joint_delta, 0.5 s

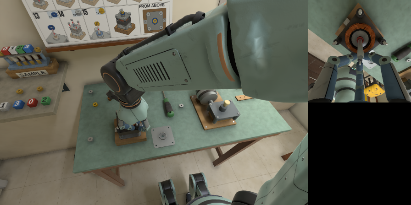R joints -36 0 118 -9 53 116, 295 211 107, 0 -1 -100, 25 -97 1, 17, tips 0 -15 146, 14 9 146, -15 9 147. Torso joints 150. Base. Camera 54 195 571, 57 -12 -81, -20 -98 0

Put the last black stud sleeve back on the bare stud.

R499495501500504500501t500499501i502500500m500500500
